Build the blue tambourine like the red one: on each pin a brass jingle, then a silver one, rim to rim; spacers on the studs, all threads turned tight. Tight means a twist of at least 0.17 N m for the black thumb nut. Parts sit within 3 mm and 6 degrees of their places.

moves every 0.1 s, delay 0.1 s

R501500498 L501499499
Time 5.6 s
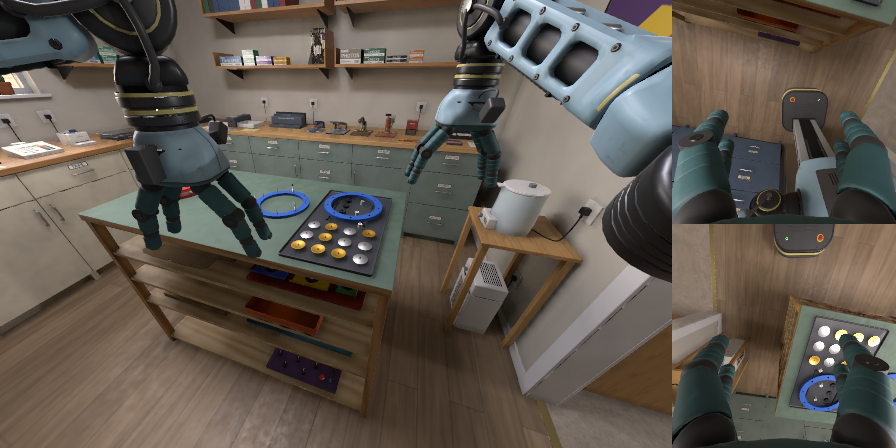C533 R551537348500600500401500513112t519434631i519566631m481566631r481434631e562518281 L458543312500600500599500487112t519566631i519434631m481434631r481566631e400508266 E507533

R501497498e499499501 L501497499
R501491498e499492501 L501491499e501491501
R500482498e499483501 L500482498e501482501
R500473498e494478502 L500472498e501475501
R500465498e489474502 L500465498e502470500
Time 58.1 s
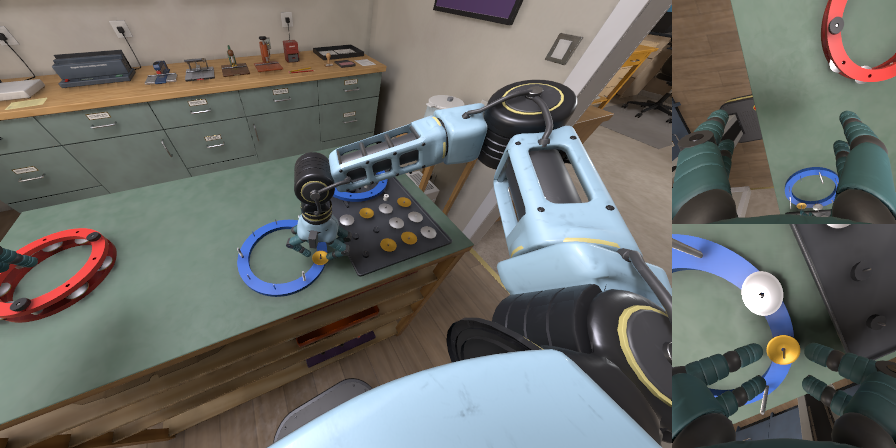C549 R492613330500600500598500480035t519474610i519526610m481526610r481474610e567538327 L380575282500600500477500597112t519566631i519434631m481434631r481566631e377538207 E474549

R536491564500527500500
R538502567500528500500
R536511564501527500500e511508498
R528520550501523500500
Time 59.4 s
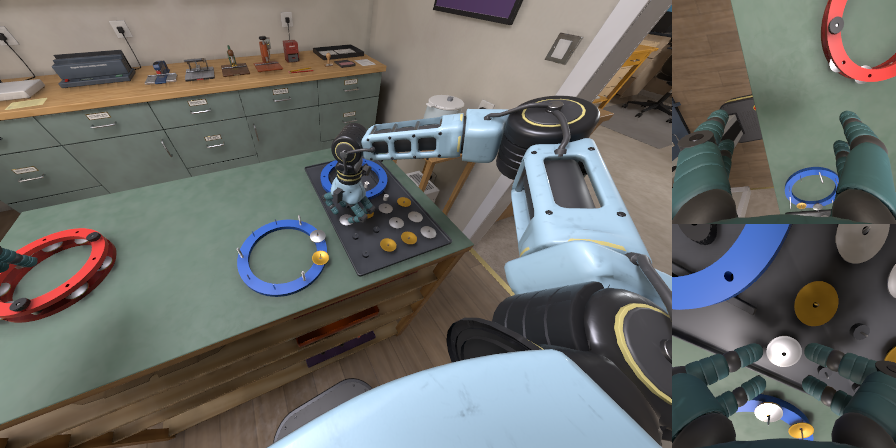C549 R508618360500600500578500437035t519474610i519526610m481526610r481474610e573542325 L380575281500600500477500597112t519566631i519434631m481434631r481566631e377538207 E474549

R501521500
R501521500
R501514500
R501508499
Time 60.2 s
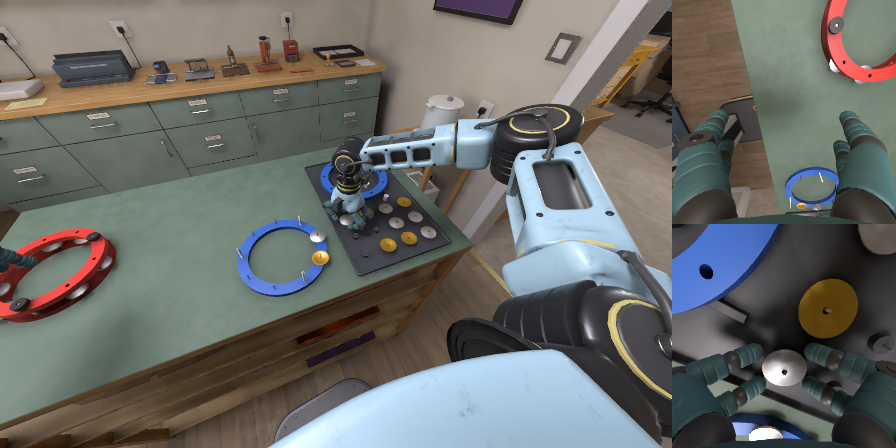C549 R508625360500600500578500437035t519474610i519526610m481526610r481474610e572545326 L380575281500600500477500597112t519566631i519434631m481434631r481566631e377538207 E474549

hold
hold
Rt500505500i500494500m500495500r500506500
Rt500505500i500495500m500495500r500505500
Rt500505500i500495500m500495500r500505500
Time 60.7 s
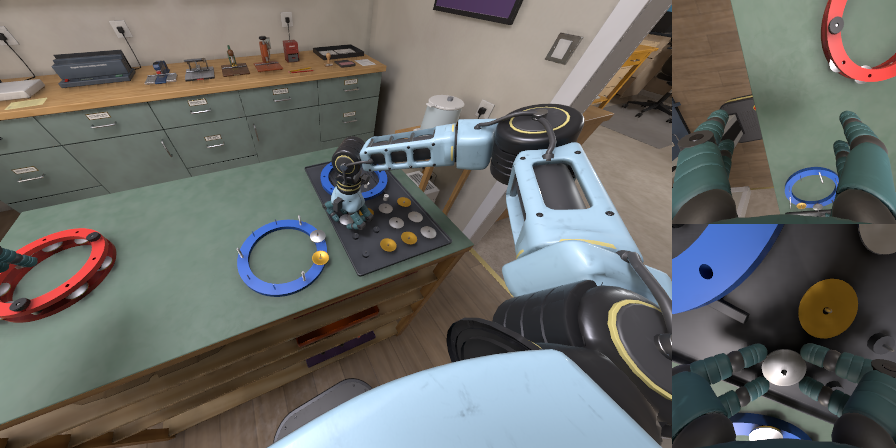C549 R508625360500600500578500437027t519479609i519522609m481522609r481478609e572545326 L380575281500600500477500597112t519566631i519434631m481434631r481566631e377538207 E474549

Rt500501500i500499500m500499500r500501500
Rt500501498i500497498m500498498r500503498
Rt500503497i500495496m500495496r500505496
hold
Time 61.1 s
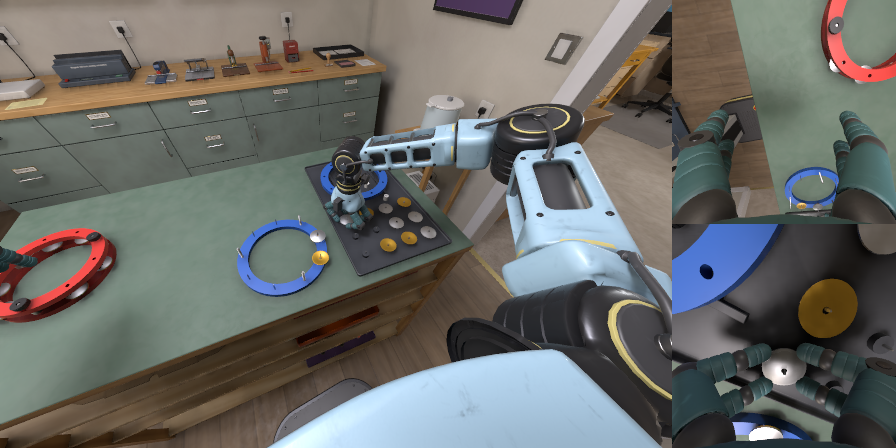C549 R508625360500600500578500437021t519481609i519519610m481519609r481481610e572545326 L380575281500600500477500597112t519566631i519434631m481434631r481566631e377538207 E474549

Rt500502499m500496498
R501498499i500498499m500498499r500503498
R501495499t500501500i500498500m500498500
R501491499m500498500r500502500
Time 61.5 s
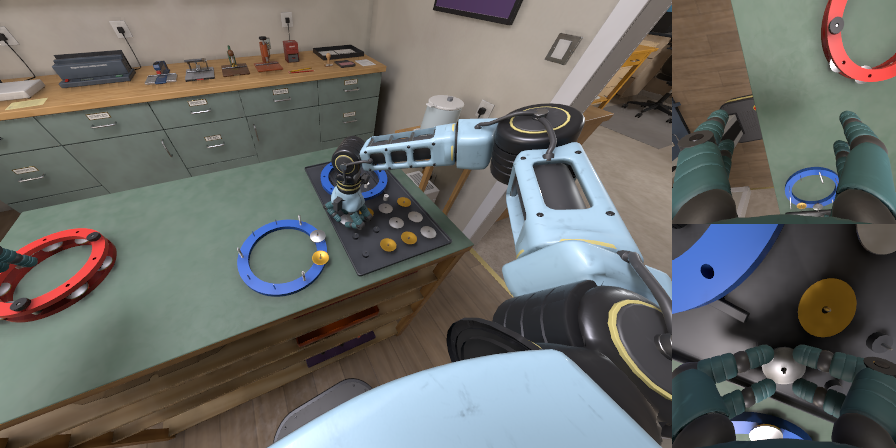C549 R508625360500600500578500437015t519484607i519515607m481515607r481485606e572545326 L380575282500600500477500597112t519566631i519434631m481434631r481566631e377538207 E474549

R500485499t500502500i500497500m500498500r500503500
R500480499i500497499m500498500
R499475496500499500500
R492468483500491500500i500496499m500497499r500504499
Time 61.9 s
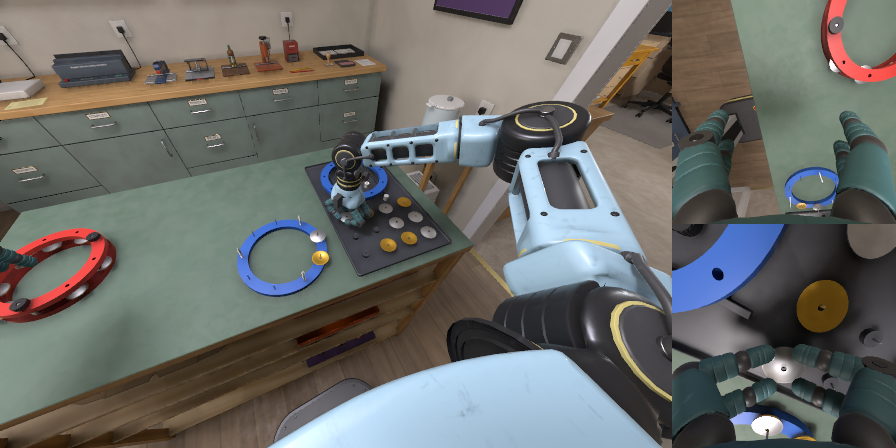C549 R508620360500600500578500437014t519485608i519515608m481515607r481485608e573543325 L380575281500600500477500597112t519566631i519434631m481434631r481566631e377538207 E474549

R483464466500483500500t500502499e500483497
R473471447500476500500e494483499
R467483434500472500500e486486502
R463497428500471500500e477491505
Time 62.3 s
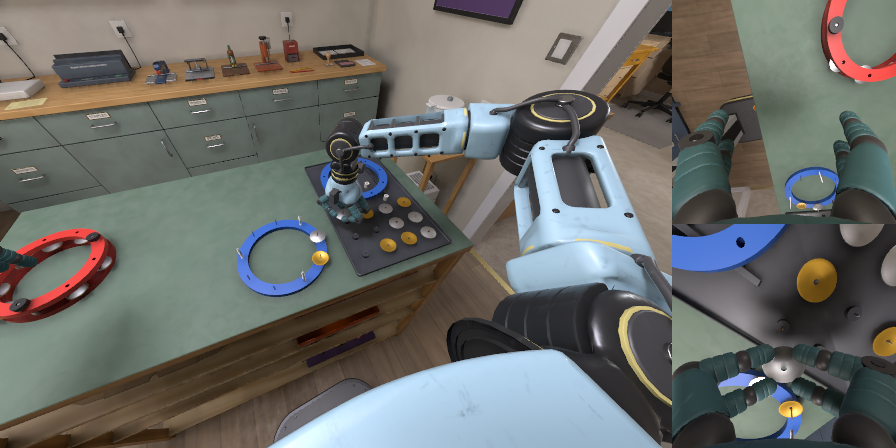C549 R503612352500600501585500448014t519485608i519515608m481515608r481485608e573539325 L380575281500600500477500597112t519566631i519434631m481434631r481566631e377538207 E474549

R464508430499472500500
R472517445499477500500
R483521463499482500500
R492517481
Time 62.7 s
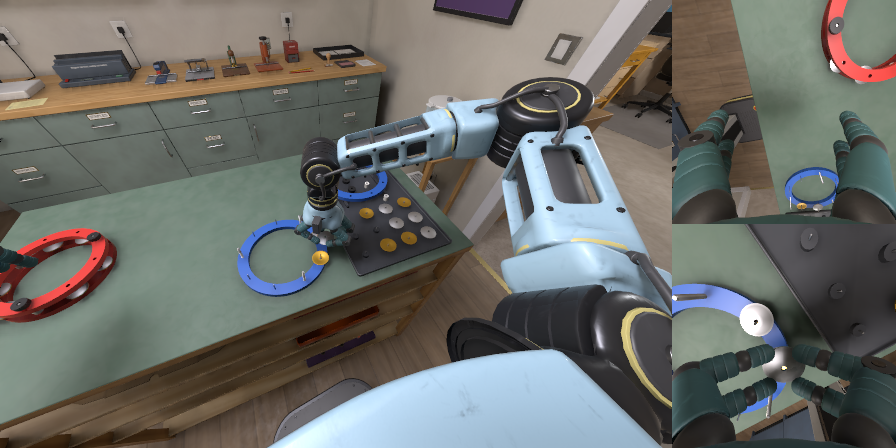C549 R492612332500600501597500475014t519485608i519515608m481515608r481485608e566537327 L380575282500600500477500597112t519566631i519434631m481434631r481566631e377538207 E474549

hold
R500504497
hold
hold
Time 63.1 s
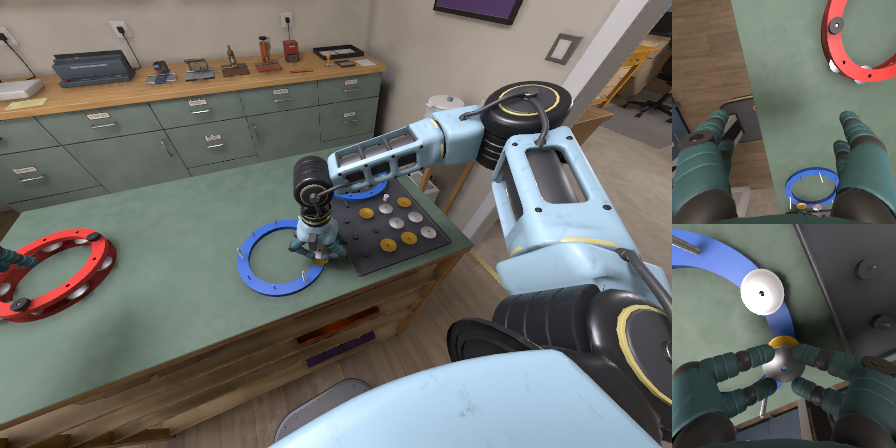C549 R490616328500600501599500484014t519485608i519515608m481515608r481485608e563539328 L380575281500600500477500597112t519566631i519434631m481434631r481566631e377538207 E474549

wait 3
R501501500
R501504500
R501506500
R501507499
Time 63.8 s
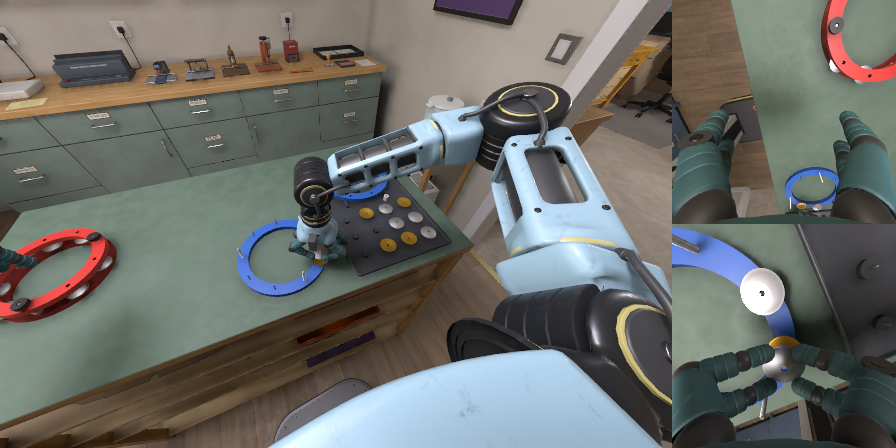C549 R490617328500600500599500484014t519485608i519515608m481515608r481485608e563539328 L380575282500600500477500597112t519566631i519434631m481434631r481566631e377538207 E474549

R501507499
R501507499
R501507499
R501507499
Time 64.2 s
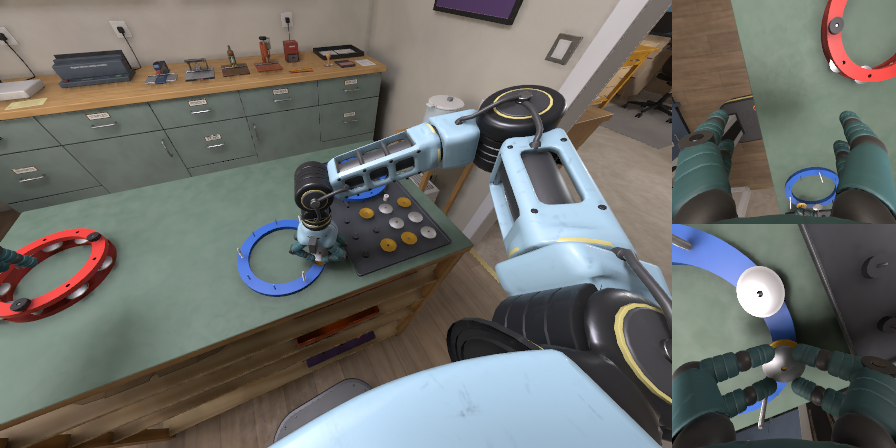C549 R490619328500600500599500484014t519485608i519515608m481515608r481485608e563540328 L380575282500600500477500597112t519566631i519434631m481434631r481566631e377538207 E474549

R501508499
R501508499
R501507499
hold
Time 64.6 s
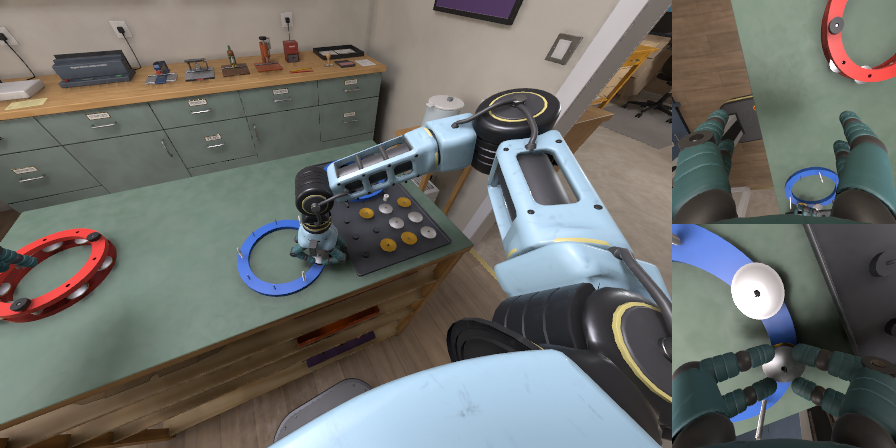C549 R490622327500600500599500484014t519485608i519515608m481515608r481485608e562541328 L380575282500600500477500597112t519566631i519434631m481434631r481566631e377538207 E474549

hold
R501500499
R501500500
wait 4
R501499500t500503499i500496498
R501498500t500501500i500498499m500499499r500502499
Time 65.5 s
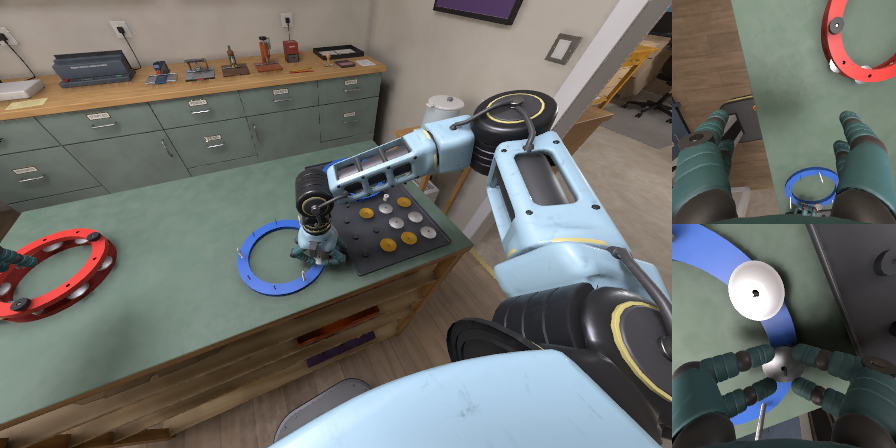C549 R490623328500600500599500484014t519485608i519515608m481515608r481485608e562542328 L380575282500600500477500597112t519566631i519434631m481434631r481566631e377538207 E474549

R501497500t500495501i500505501m500505501r500495501
R501494499t500490502i500510502m500510502r500490502
R501489499t500489502i500511502m500511502r500489502
R501483499t500493501
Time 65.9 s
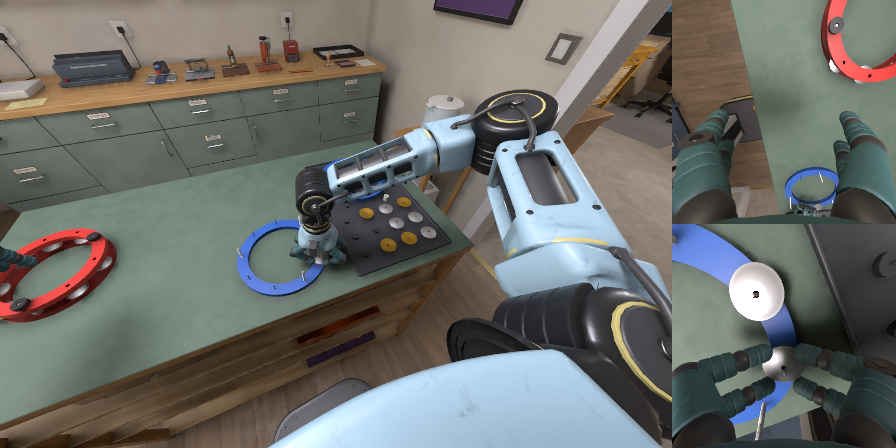C549 R490622328500600500599500484025t519479610i519520609m481520609r481480609e562541328 L380575282500600500477500597112t519566631i519434631m481434631r481566631e377538207 E474549

R501476499
R504471502
R516472517
R530477534
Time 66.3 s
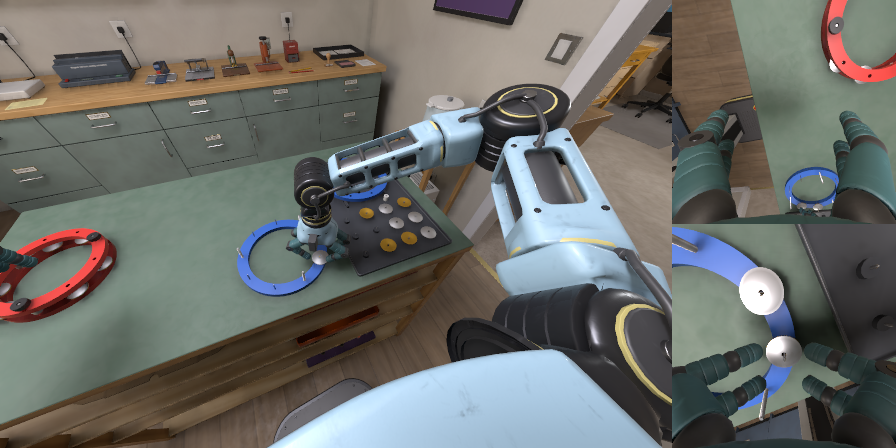C549 R490614328500600501599500484035t519474610i519526610m481526610r481474610e565538327 L380575281500600500477500597112t519566631i519434631m481434631r481566631e377538207 E474549

R543485549
R550492557
R553497561e534506488
R553501561
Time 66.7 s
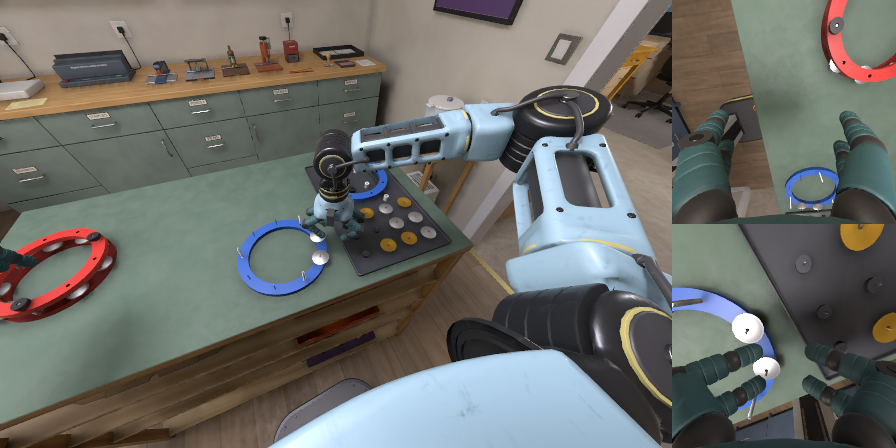C549 R500610340499600500599501484036t519474610i519526610m481526610r481474610e574539324 L380575282500600500477500597112t519566631i519434631m481434631r481566631e377538207 E474549

R552506560
R550513557
R539520544
R526525529
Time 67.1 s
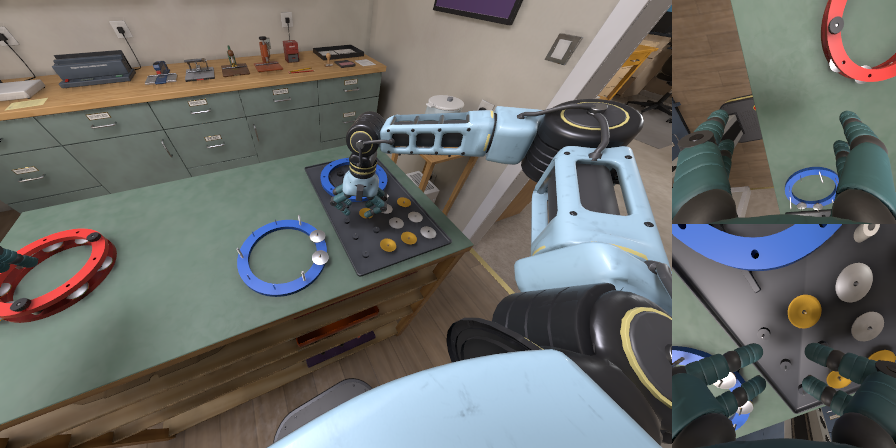C549 R518612361499600500599501484036t519474610i519526610m481526610r481474610e583543321 L380575282500600500477500597112t519566631i519434631m481434631r481566631e377538207 E474549

R513520514
hold
hold
hold
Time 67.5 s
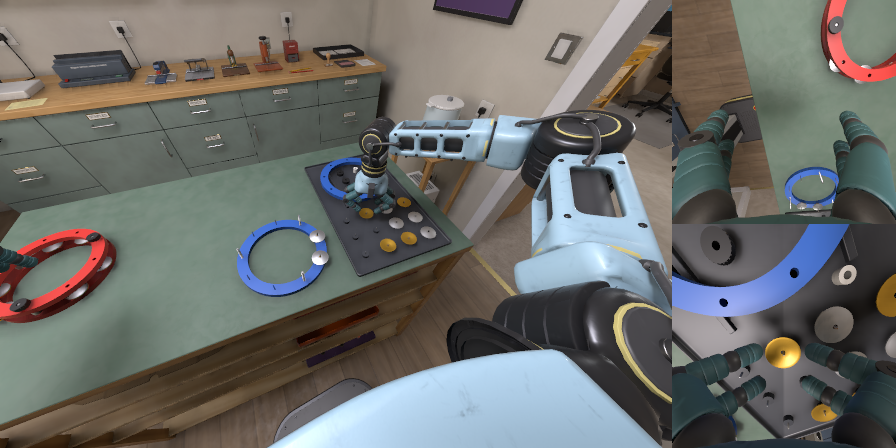C549 R523617366500600500599500484036t519474610i519526610m481526610r481474610e583545321 L380575281500600500477500597112t519566631i519434631m481434631r481566631e377538207 E474549

R501500499500500500500
hold
hold
R499507499
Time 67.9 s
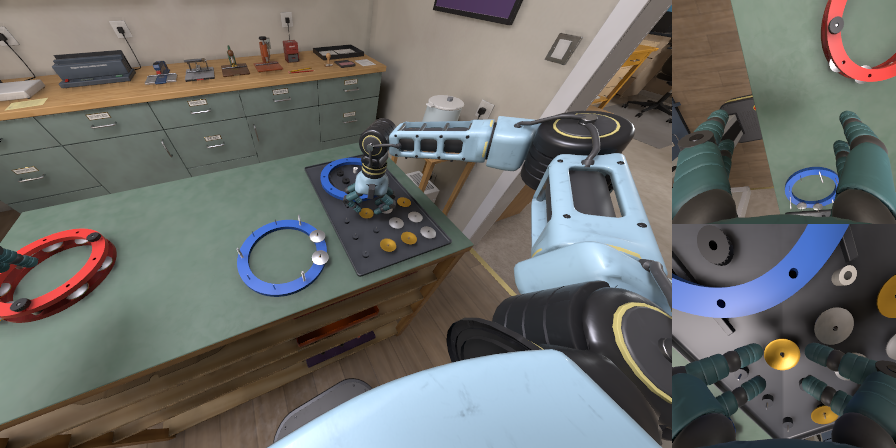C549 R523618366500600500599500484036t519474610i519526610m481526610r481474610e583545321 L380575281500600500477500597112t519566631i519434631m481434631r481566631e377538207 E474549

R498513499
R499518499
R500517499
R500512499
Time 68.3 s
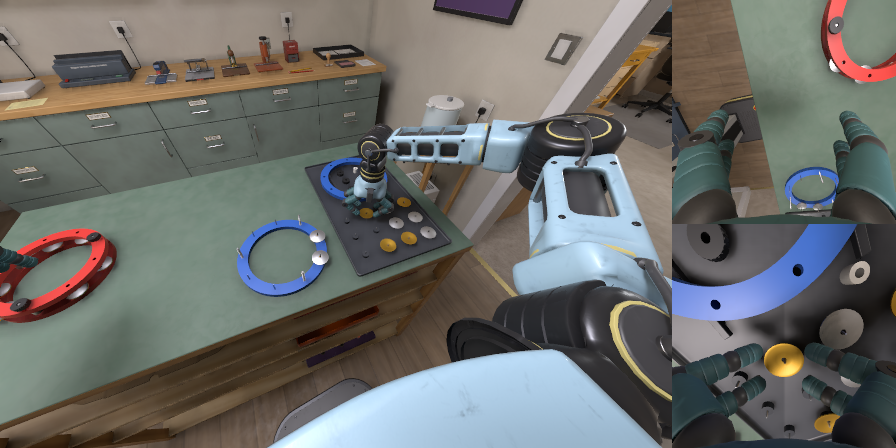C549 R523622366500600500599500484036t519474610i519526610m481526610r481474610e582546322 L380575281500600500477500597112t519566631i519434631m481434631r481566631e377538207 E474549

hold
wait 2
R501500499
hold
Rt500504499i500496499m500496499r500504499
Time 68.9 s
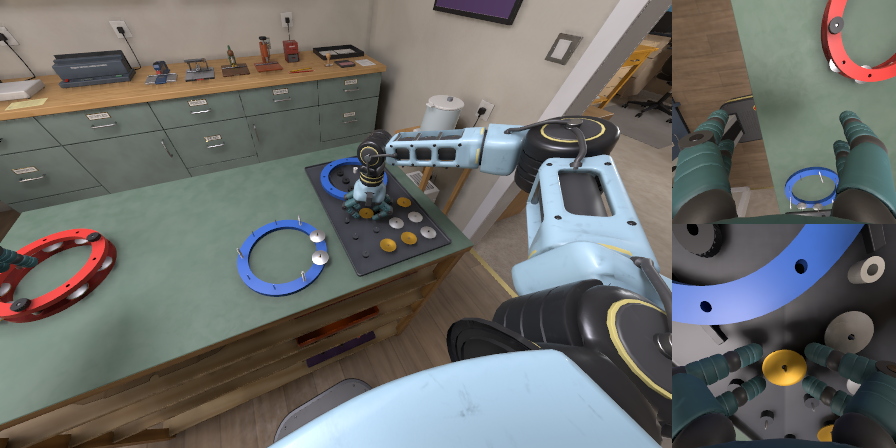C549 R522624366500600500599500484036t519474610i519526610m481526610r481474610e582547322 L380575281500600500477500597112t519566631i519434631m481434631r481566631e377538207 E474549

hold
hold
Rt500505499i500494499m500495499r500506499
Rt500505500m500495500
Rt500505500i500495500m500495500r500505500
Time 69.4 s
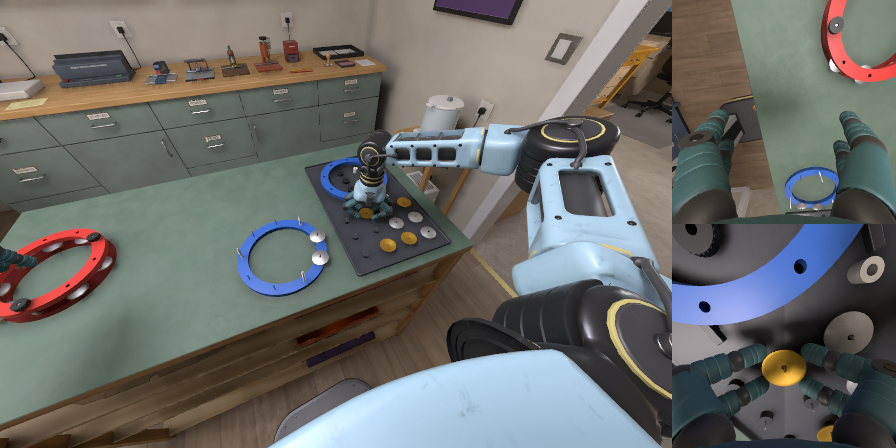C549 R523624366500600500599500484025t519480609i519521609m481521609r481479609e582547322 L380575281500600500477500597112t519566631i519434631m481434631r481566631e377538207 E474549

Rt500505500m500495500r500501500
Rt500501499i500498499m500499499r500502499
Rt500502498i500496497m500496497r500504497
Ri500495497r500505497
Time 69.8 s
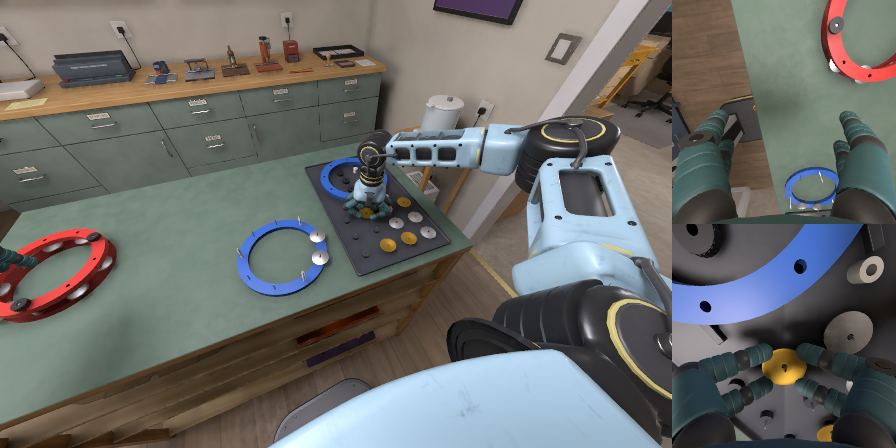C549 R523624366500600500599500484019t519483609i519518609m481518609r481482609e582547322 L380575282500600500477500597112t519566631i519434631m481434631r481566631e377538207 E474549

Ri500497497r500503498
R500498499t500501499i500498499m500498499
R500495499t500502500i500498500m500497500r500502500
R500491499t500502500i500498500m500498500r500502500
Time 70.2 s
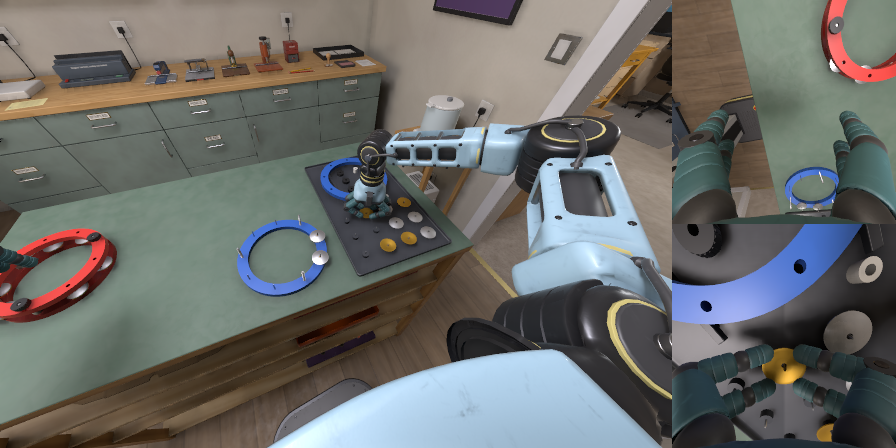C549 R523624366500600500599500484015t519484608i519515607m481516607r481484607e582547322 L380575282500600500477500597112t519566631i519434631m481434631r481566631e377538207 E474549

R501485499i500497499m500497499r500503499
R501480499t500502500i500496499m500497499r500504499
R498475497500497500500t500502499m500496499e501490498
R485470484500485500500e496486500
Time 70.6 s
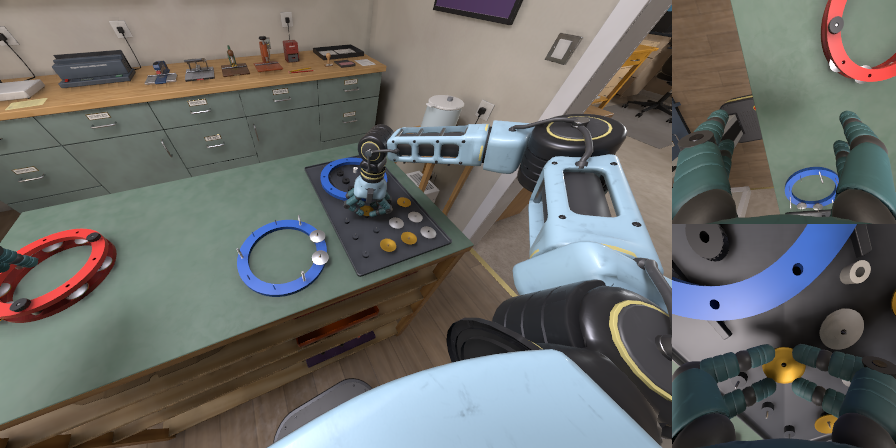C549 R523619366500600500599500484013t519485608i519515608m481515608r481485608e583545321 L380575281500600500477500597112t519566631i519434631m481434631r481566631e377538207 E474549

R470468468500470500500t500503498i500496498r500504498
R455475452500459500500t500503499m500496498
R447485443500453500500
R441493438500451500500
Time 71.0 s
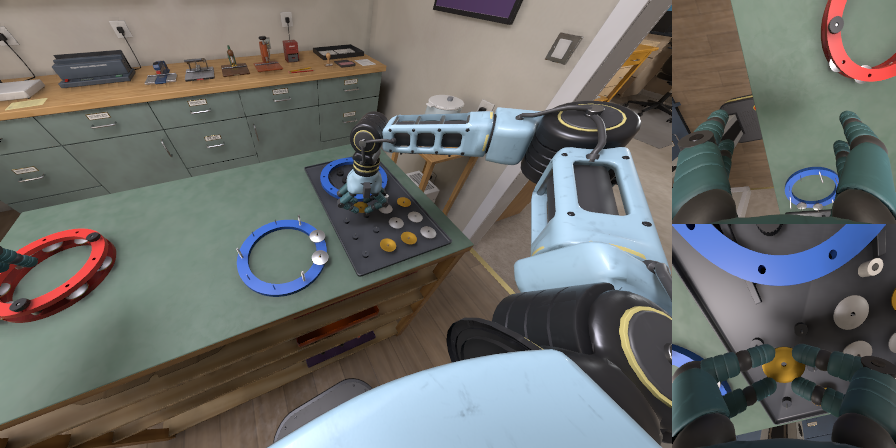C549 R515611359500600500600500508013t519485608i519515608m481515608r481485608e581542322 L380575281500600500477500597112t519566631i519434631m481434631r481566631e376538207 E474549

R440498436499450500500
R439499434499450500500e451493514
R439500434499450500500e446492512
R438500433499450501500e441494510
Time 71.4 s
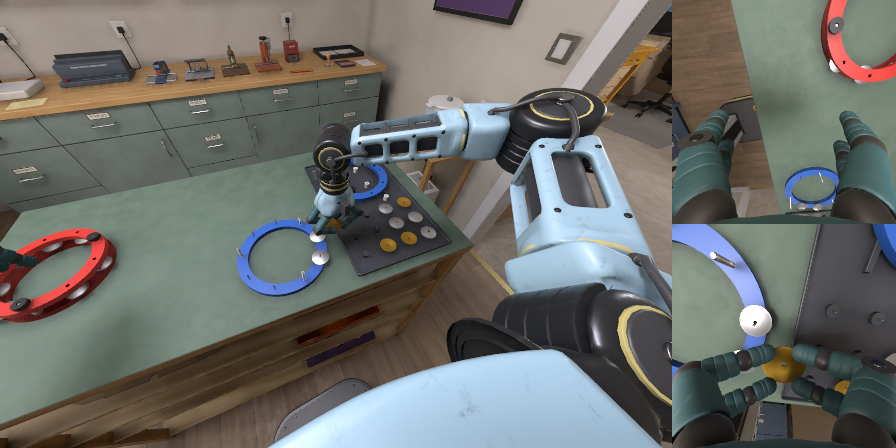C549 R497609340501600501582499557013t519485609i519515608m481515608r481485608e570539326 L380575282500600500477500597112t519566631i519434631m481434631r481566631e377538207 E474549

R439501434499450501500e436496506
R439504434499450501500e431500502
R442509437499452501500
R455515450499460501500
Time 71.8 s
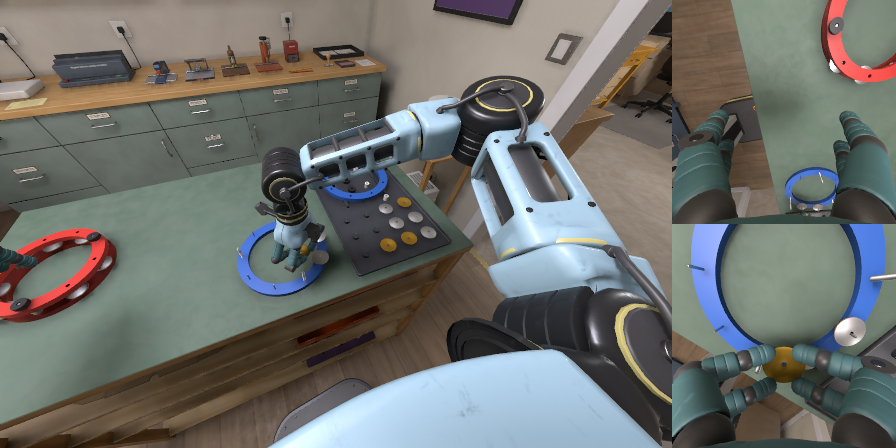C549 R477610321501600501541499591013t519485609i519515608m481515608r481485608e551537329 L380575282500600500477500597112t519566631i519434631m481434631r481566631e377538207 E474549

R470519467499470501500
R485515482499482501500
R495510492
hold
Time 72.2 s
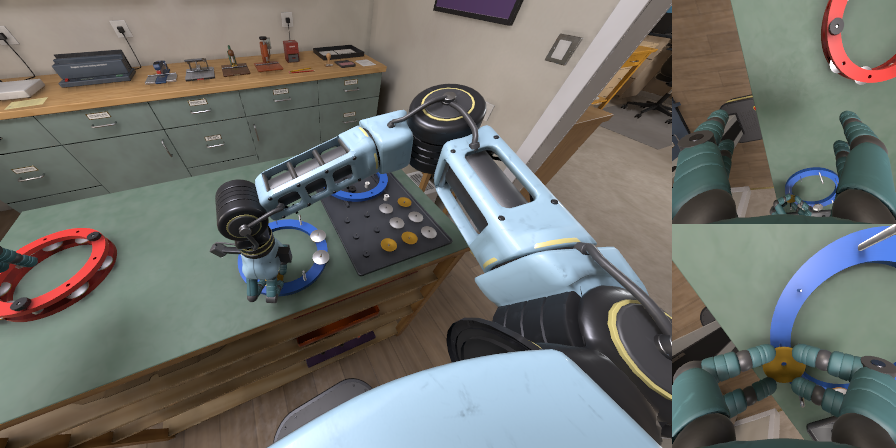C549 R465615308501600500504500600013t519485609i519515608m481515608r481485608e536540328 L380575282500600500477500597112t519566631i519434631m481434631r481566631e377538207 E474549

R501501499500499501500
hold
hold
R501500499
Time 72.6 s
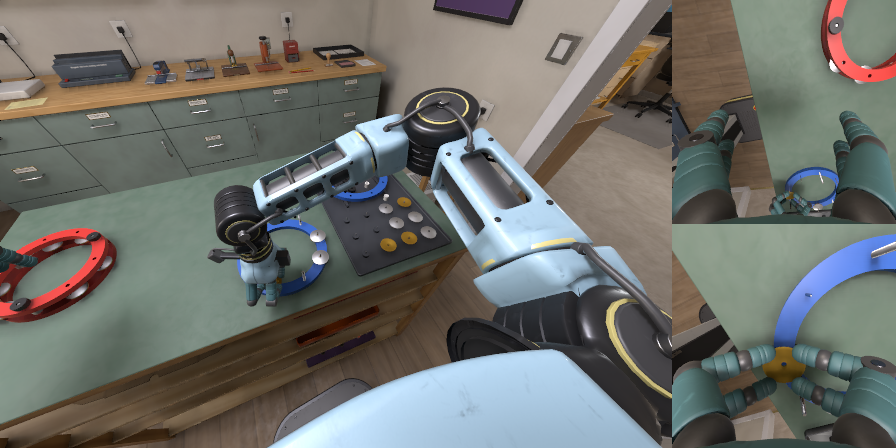C549 R465616308500600500502500600013t519485609i519515608m481515608r481485608e536541328 L380575282500600500477500597112t519566631i519434631m481434631r481566631e377538207 E474549

R501501499
R501503499
R501505500
R501506500
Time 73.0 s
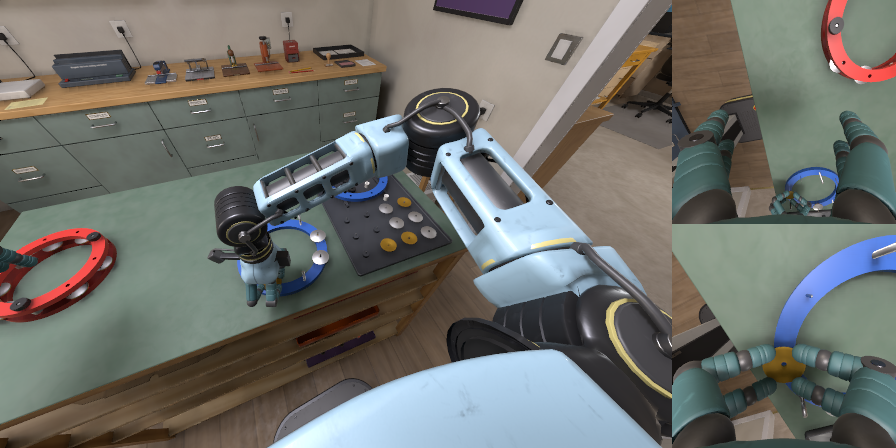C549 R465616308500600500502500600013t519485609i519515608m481515608r481485608e536541328 L380575282500600500477500597112t519566631i519434631m481434631r481566631e377538207 E474549

R501507500
R502507499
R502507499
R502507499
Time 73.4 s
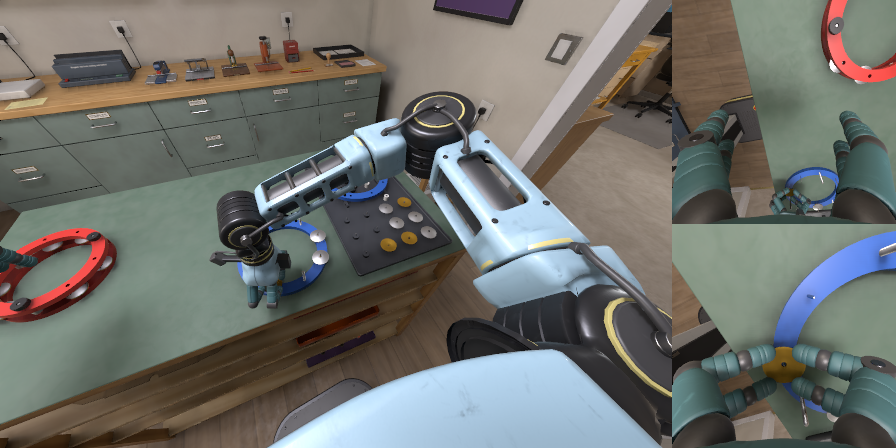C549 R465618308500600500503500600013t519485609i519515608m481515608r481485608e536542328 L380575282500600500477500597112t519566631i519434631m481434631r481566631e377538207 E474549

R501508500
R501508500
R501508500
R501507500
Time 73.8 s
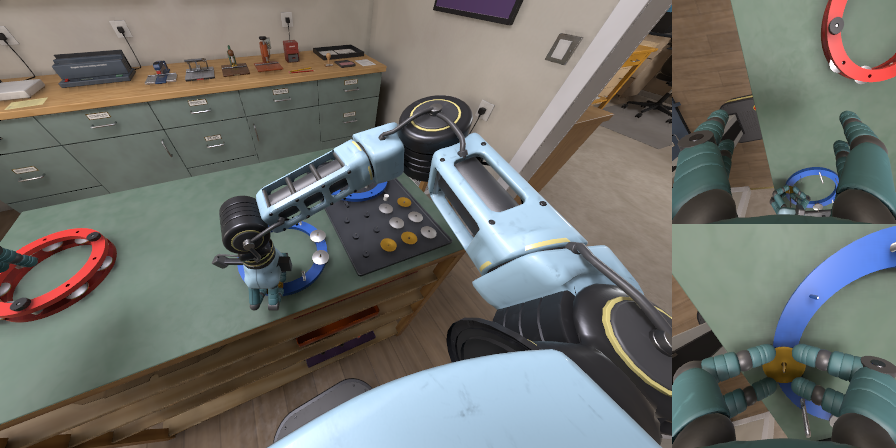C549 R465621308500600500503500600013t519485609i519515608m481515608r481485608e535543328 L380575282500600500477500597112t519566631i519434631m481434631r481566631e377538207 E474549

R501506499
R501504499
hold
hold
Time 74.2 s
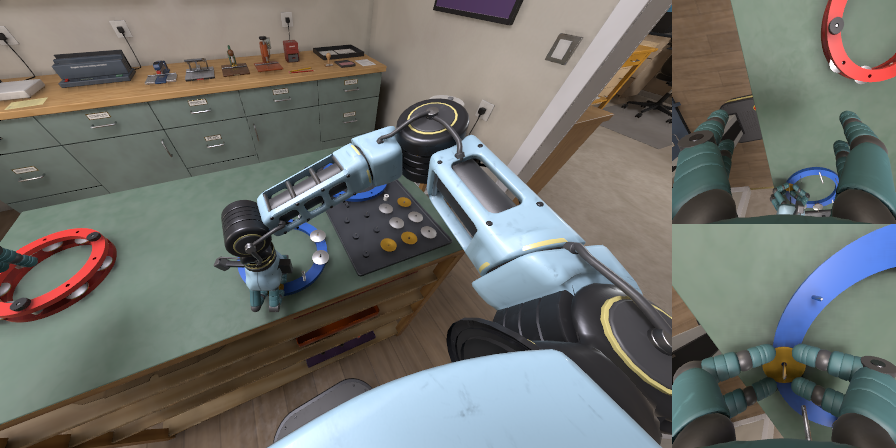C549 R465623308500600500503500600013t519485609i519515608m481515608r481485608e535544328 L380575282500600500477500597112t519566631i519434631m481434631r481566631e377538207 E474549

hold
Rr500505498
R501499500t500499499i500500499m500500499r500501499
R501497500t500493501i500506501m500506501r500494501
R501494500t500489502i500511502m500511502r500490502
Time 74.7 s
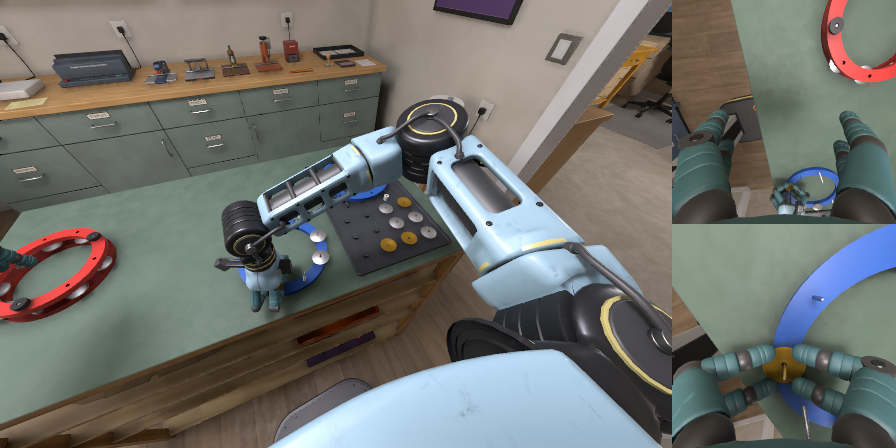C549 R465623308500600500503500600013t519485608i519515608m481515608r481485608e535544328 L380575282500600500477500597112t519566631i519434631m481434631r481566631e377538207 E474549

R502489500t500490502i500511502m500511502r500489502
R502483499m500507501
R502476499i500503500r500496500
R505471502500501500500i500501500r500499500
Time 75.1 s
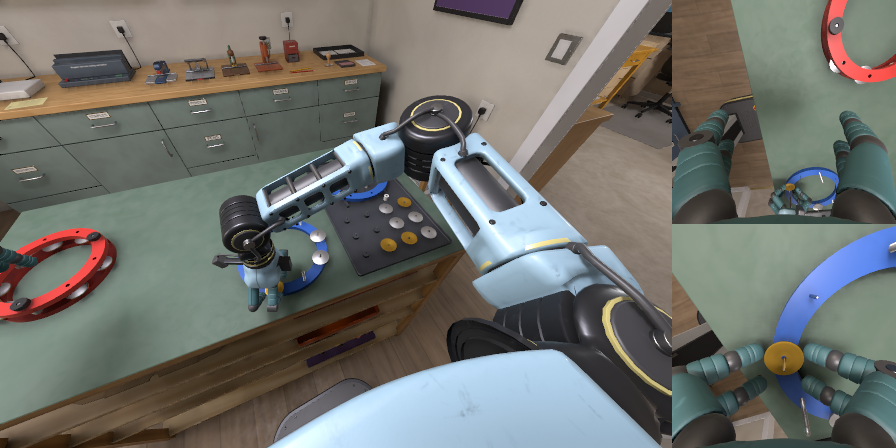C549 R465619308500600500503500600035t519474610i519526610m481525610r481474610e536542328 L380575282500600500477500597112t519566631i519434631m481434631r481566631e377538207 E474549

R521471512500507500500
R540474525500513500500e546484503
R558483536500519500500
R567491543500522500500
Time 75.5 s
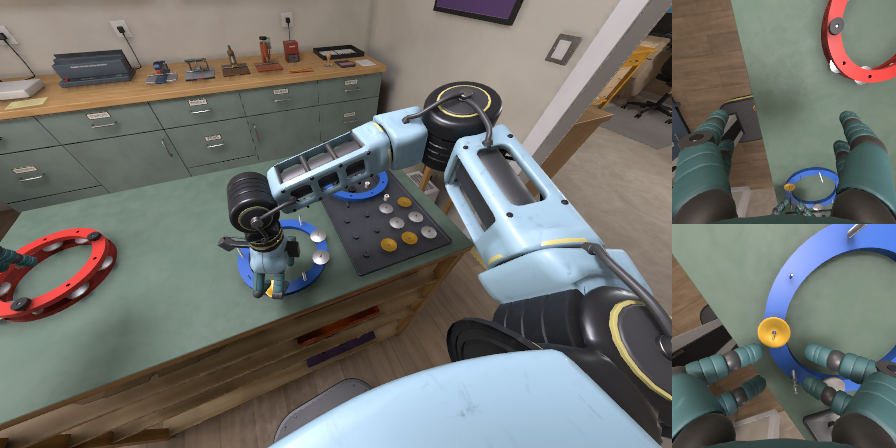C549 R474610314499600500513500599035t519474610i519526610m481526610r481474610e548538329 L380575282500600500477500597112t519566631i519434631m481434631r481566631e377538207 E474549

R572497545500523500500
R573499545500523499500
R573500545500523499500
R573500545500523499500
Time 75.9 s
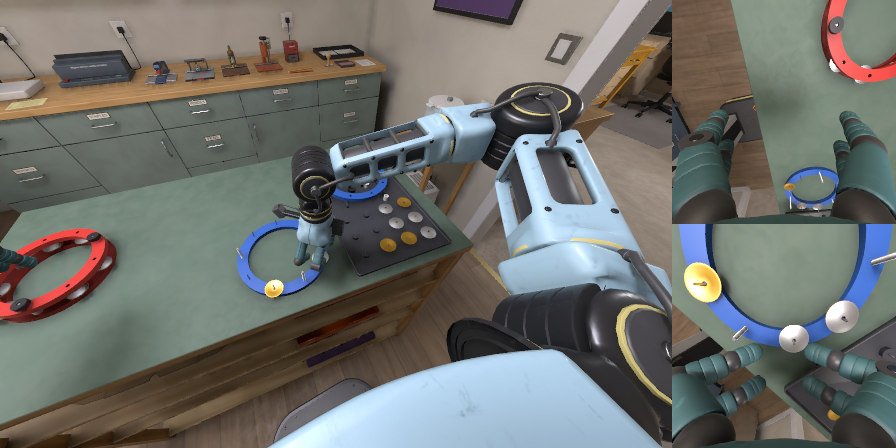C549 R495610327499600500537500593035t519474610i519526610m481526610r481474610e571540326 L380575281500600500477500597112t519566631i519434631m481434631r481566631e377538207 E474549

R573501545500523499500e563511473
R573501546500523499500
R573501546500523499500
R573502545500523499500
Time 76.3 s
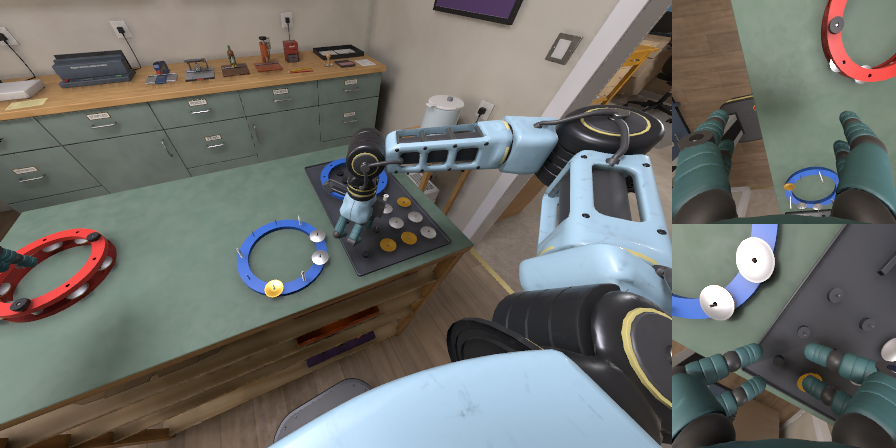C549 R515610340499600500556501583035t519474610i519526610m481526610r481474610e586542319 L380575282500600500477500597112t519566631i519434631m481434631r481566631e377538207 E474549

R573506545500523499500
R569512542500523499500
R554521532500519499500
R536525521501515499500
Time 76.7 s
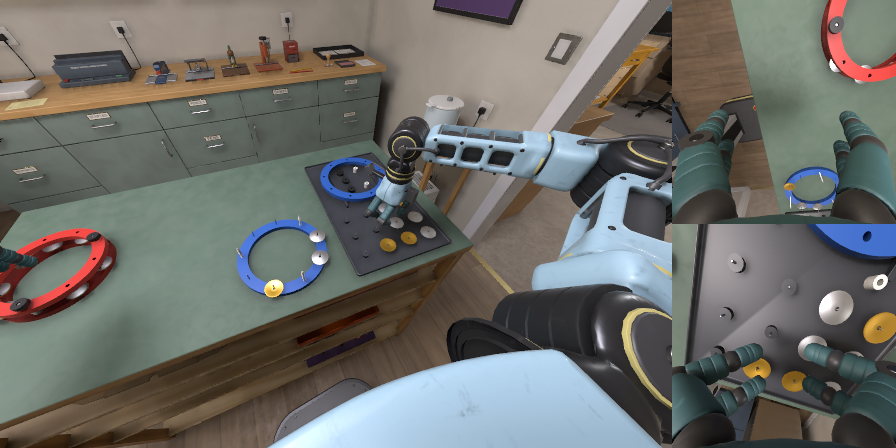C549 R538612355498600499576502565035t519474610i519526610m481526610r481474610e600549309 L380575282500600500477500597112t519566631i519434631m481434631r481566631e376538207 E474549

R519521511501509498500
hold
R503505501
hold
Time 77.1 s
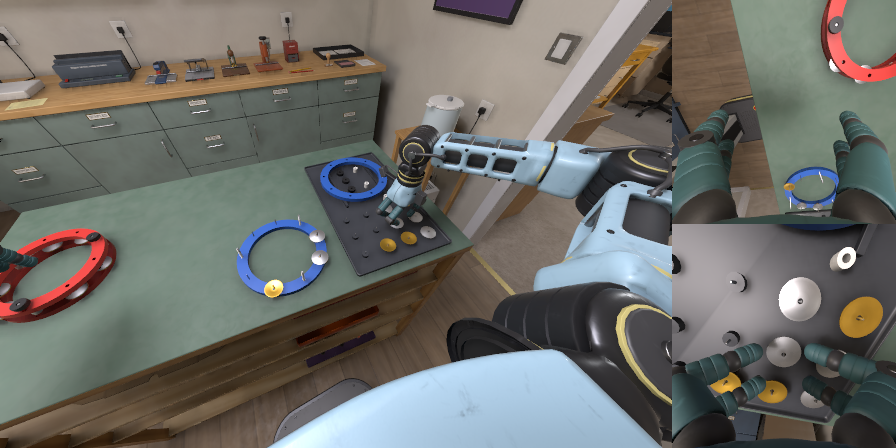C549 R543618357500600500581500559035t519474610i519526610m481526610r481474610e600550308 L380575282500600500477500597112t519566631i519434631m481434631r481566631e376538207 E474549

hold
hold
R500508498
R500515498
R500521498
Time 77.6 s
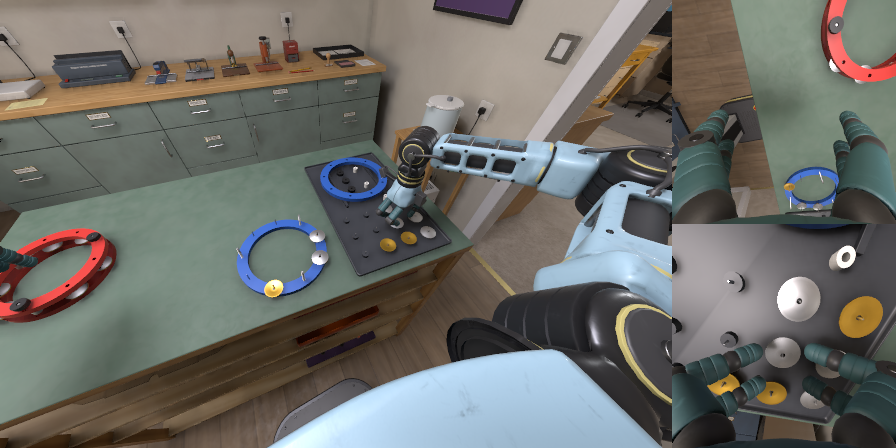C549 R543619357500600500581500559035t519474610i519526610m481526610r481474610e600550308 L380575282500600500477500597112t519566631i519434631m481434631r481566631e376538207 E474549

R501520498
R501514498
R501508498
hold
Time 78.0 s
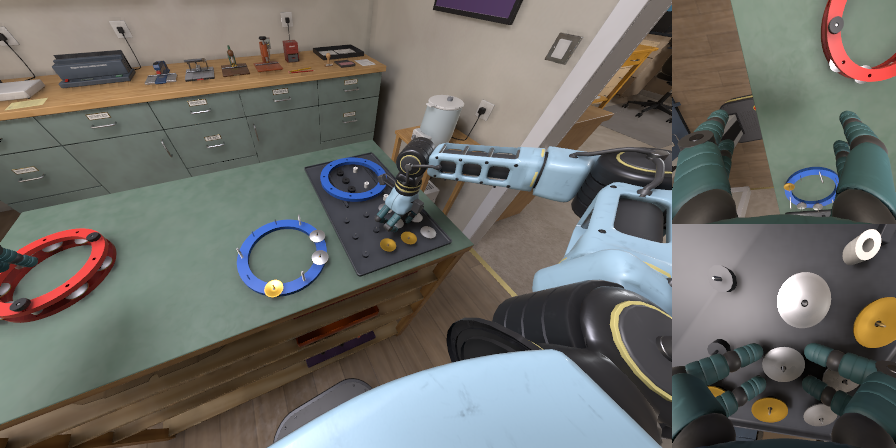C549 R543625357500600500581500559035t519474610i519526610m481526610r481474610e600551309 L380575282500600500477500597112t519566631i519434631m481434631r481566631e376538207 E474549

hold
hold
Rt500504499i500496499m500496499r500504499
hold
hold
